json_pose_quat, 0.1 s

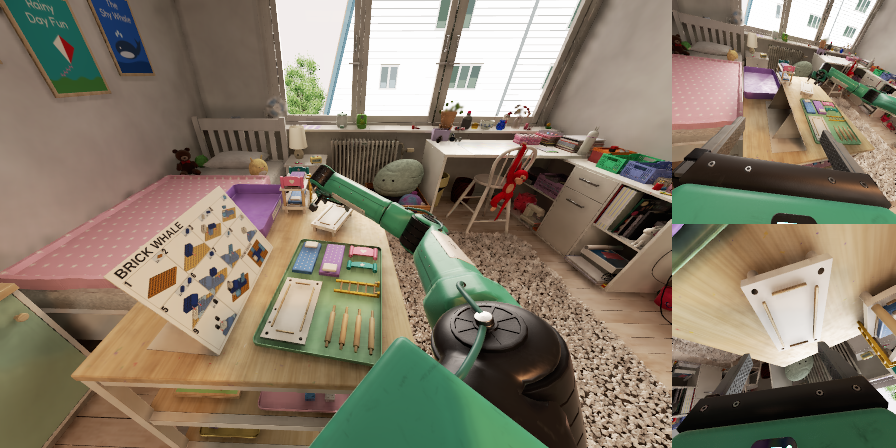R 701 -649 123, 25 -55 -80, 95 29 9, 96. L 592 248 402, 38 -86 -35, -90 -42 5, 110. Base. Head -45 34. Camera 107 -52 582, 59 -59 -55, -71 -71 0
{"right": {"position": [0.701, -0.649, 0.123], "rotation": [0.281, 0.575, 0.753, -0.152], "gripper": 0.096}, "left": {"position": [0.592, 0.248, 0.402], "rotation": [0.323, 0.700, -0.429, 0.470], "gripper": 0.110}, "base": [0.000, 0.000, 0.000], "head": [-0.785, 0.592]}

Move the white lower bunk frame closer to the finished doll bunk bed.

{"right": {"position": [0.724, -0.667, 0.105], "rotation": [0.304, 0.537, 0.758, -0.212]}, "head": [-0.784, 0.592]}
